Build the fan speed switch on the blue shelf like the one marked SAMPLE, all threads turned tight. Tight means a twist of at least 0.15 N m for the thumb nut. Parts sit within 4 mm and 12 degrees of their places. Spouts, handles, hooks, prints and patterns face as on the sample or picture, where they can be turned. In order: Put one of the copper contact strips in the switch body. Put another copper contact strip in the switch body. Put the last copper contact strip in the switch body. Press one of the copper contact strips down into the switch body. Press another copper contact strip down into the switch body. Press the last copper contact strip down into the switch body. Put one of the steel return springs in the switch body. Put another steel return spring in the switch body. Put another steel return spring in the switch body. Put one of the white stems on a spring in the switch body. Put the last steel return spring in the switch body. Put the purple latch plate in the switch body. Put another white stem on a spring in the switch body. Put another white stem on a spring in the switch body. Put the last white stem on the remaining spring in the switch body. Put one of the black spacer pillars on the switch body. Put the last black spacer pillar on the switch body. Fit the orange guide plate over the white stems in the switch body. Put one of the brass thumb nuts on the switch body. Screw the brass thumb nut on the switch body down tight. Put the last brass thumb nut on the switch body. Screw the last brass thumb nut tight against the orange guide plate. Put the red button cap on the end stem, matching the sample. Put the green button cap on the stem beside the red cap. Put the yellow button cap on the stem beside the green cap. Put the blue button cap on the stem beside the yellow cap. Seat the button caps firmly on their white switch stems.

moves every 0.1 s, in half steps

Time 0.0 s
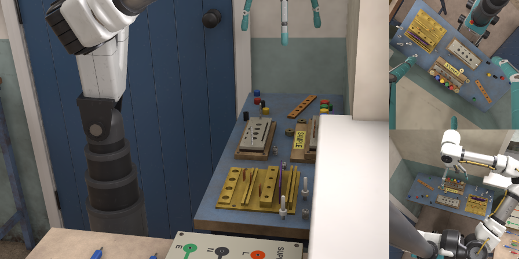C524 R545567531500600500510500599175t500404700i583548700m417548700e509510448

R498498502t500502500i498499500m502499500
Rt500507500i493496501m507496501
Rt500525505i477487506m523487506
Rt500530506i474485506m526485506
Rt500530505i474485505m526485505
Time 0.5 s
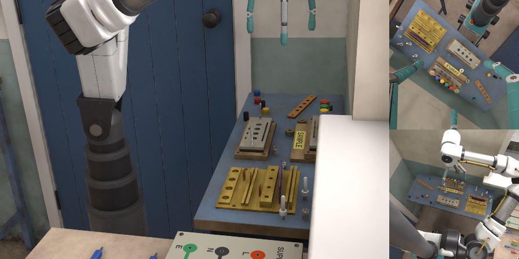C524 R545567531500600500510500599134t500427704i564537705m436537705e509511448

Rt500530502i474485502m526485502
Rt500530500i474485500m526485500
Rt500530498i474485498m526485498
Rt500524496i479488497m521488497
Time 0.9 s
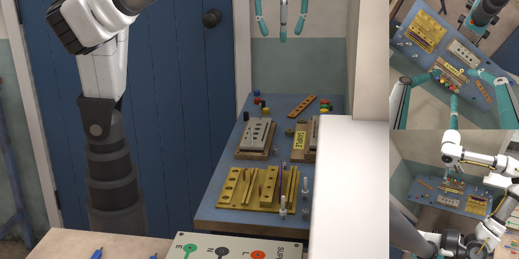C524 R545567531500600500510500599059t500465705i531518706m469518706e509511448

Rt500517495i485491496m515491496
Rt500511495i490494495m510494495
Ri494496496m506496496
Rt500502499
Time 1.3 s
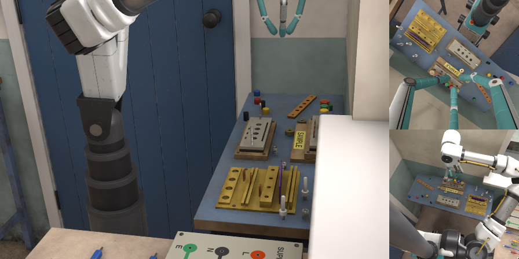C524 R545567531500600500510500599019t500485699i514508700m486508700e509511448

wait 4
R496496504
R496496506
hold
hold
hold
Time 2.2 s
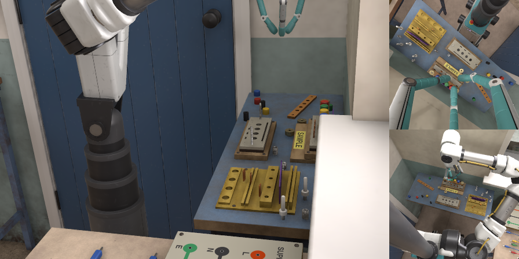C524 R544567531500600500510500599019t500484699i514508700m486508700e509510448

hold
B498504498
B494514493
B488527487
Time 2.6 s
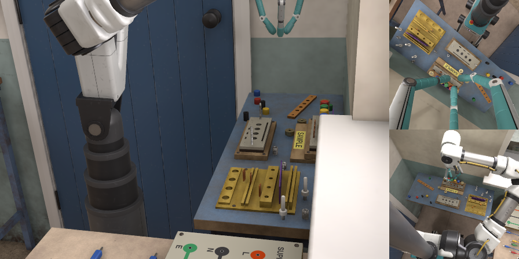C524 R543567531500600501512499599019t500484699i514507700m486507700e508510450

B483540481
B478549476
B476555473
B476556472
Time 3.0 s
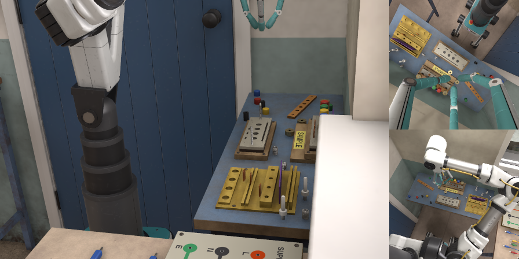C524 R534567548500600500519500598019t500484699i514507700m486507700e496510468

B477552474
B479545477
B483536481
B489524487
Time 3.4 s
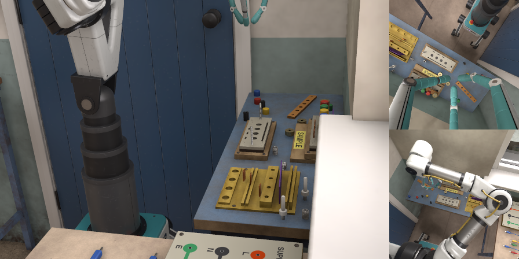C524 R528567562500600500525500597019t500484699i514507700m486507700e481510483

B495511494
hold
hold
hold
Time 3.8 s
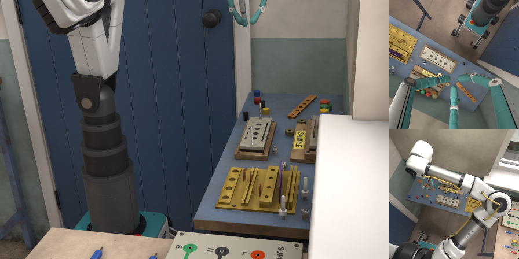C524 R527567561500600500526500597019t500484699i514507700m486507700e479511484

hold
hold
hold
hold
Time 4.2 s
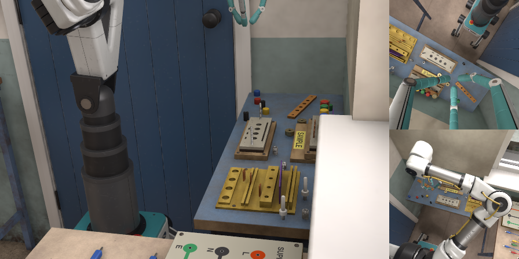C524 R527567561500600500526500597019t500484699i514507700m486507700e480510485

hold
hold
hold
R496506490
R495516476
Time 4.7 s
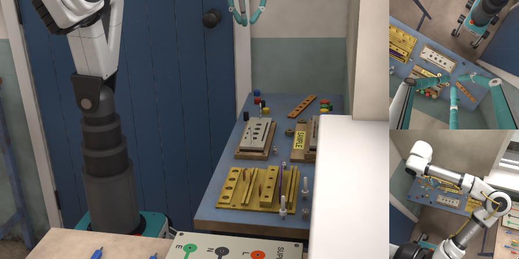C524 R527567561500600500526500597019t500484699i514507700m486507700e479510485

R491534452
R488548430
R484562412
R485570400e434558426
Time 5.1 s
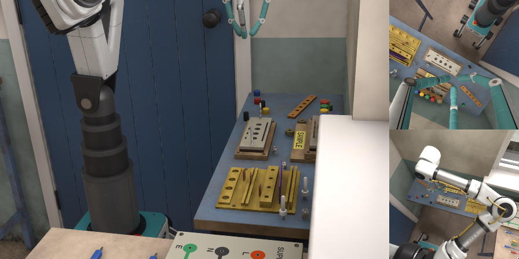C524 R526574551500600500526500597019t500484699i514507700m486507700e474516477

R483574394
R483574390
R483576390
R483576390
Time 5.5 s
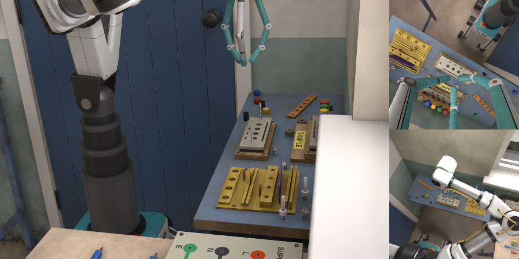C524 R524586533500600501526499597019t500484699i514507700m486507700e463526466

R481576389e415558448
R483576390e413550454
R483576390e415552460
R483576392e419550466
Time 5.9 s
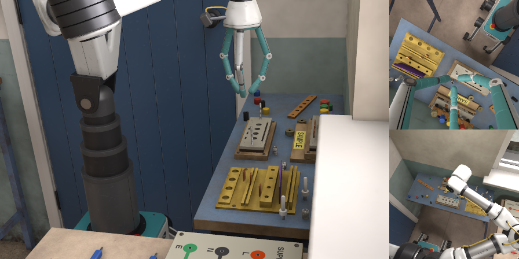C524 R522597518500600501526499597019t500484699i514507700m486507700e450535459

R483570398e425546472
R484562408e433536478
R488548428
R489534448
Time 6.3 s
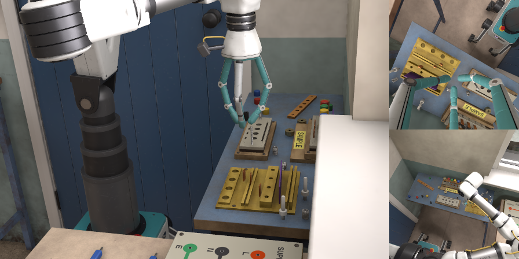C524 R519609500499600501526499597019t500484699i514507700m486507700e439541455

R495520470
R496510486
hold
hold
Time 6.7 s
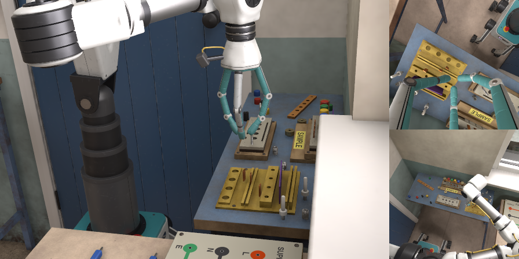C524 R518612496500600501526500597019t500484699i514507700m486507700e437542454

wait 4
R500496504
hold
hold
hold
R498494500498502500500
R498496496498506500500
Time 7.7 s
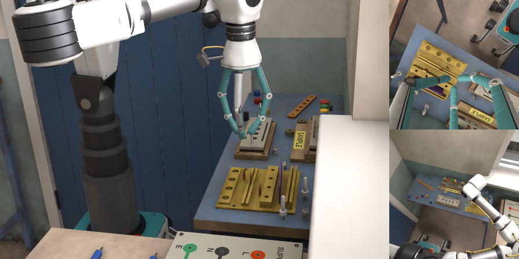C524 R518612496500600500526500597019t500484699i514507700m486507700e437542454

R496512488500512500500
R495534478500518500500
R491560470500522500500
R491574468500524498500
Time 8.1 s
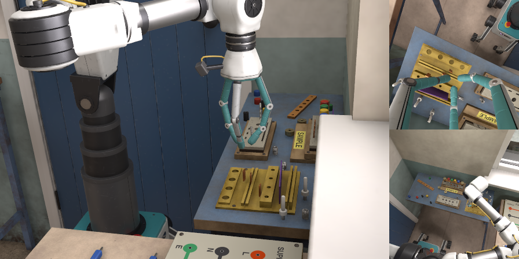C524 R518617493499600500534500594019t500484699i514507700m486507700e435544454

R493572476500520498500
R494558486
R498534496
R498516500
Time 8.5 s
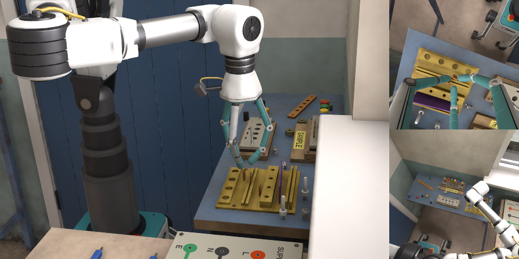C524 R517627489500600500541500591019t500484699i514507700m486507700e433547453

hold
hold
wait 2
R498506502
R498516502
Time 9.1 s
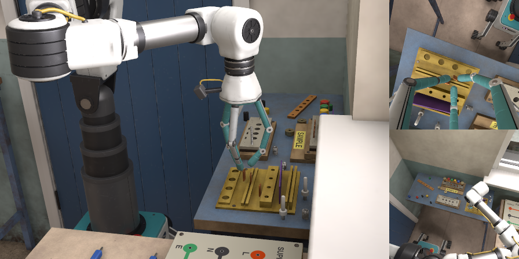C524 R517628489500600500542500591019t500484699i514507700m486507700e433548453

R498526502
R498526502
R498518504
R498510504
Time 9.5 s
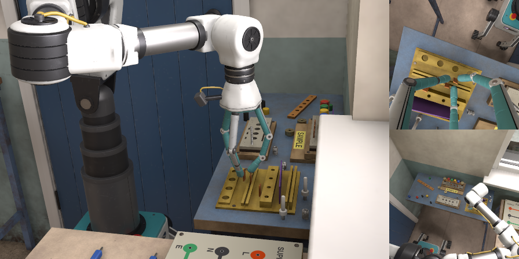C524 R517632489500600500542500591019t500484699i514507700m486507700e433549453

hold
hold
hold
Ri494497499m506497499
R500496502
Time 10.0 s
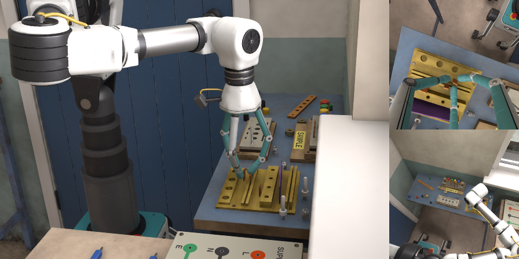C524 R517633489500600500542500591018t500484699i513507699m487507699e433549453

Ri494497499m506497499
Ri494497499m506497499
Ri494497499m506497499
hold
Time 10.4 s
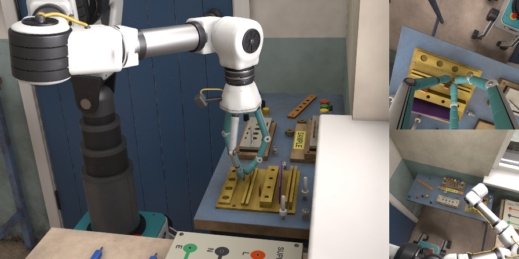C524 R517633489500600500542500591007t500484699i506503699m494503699e433549453

Ri494497499m506497499
Ri492498498m508498498
Ri491498497m509498497
Ri490499496m510499496
Ri489500496m511500496
Ri489501496m511501496
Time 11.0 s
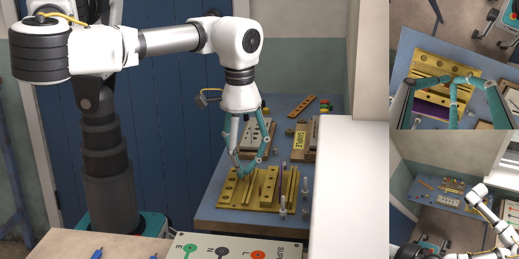C524 R517633489500600500542500591005t500484699i505502699m495502699e433549453

hold
hold
R498482502
R500466506
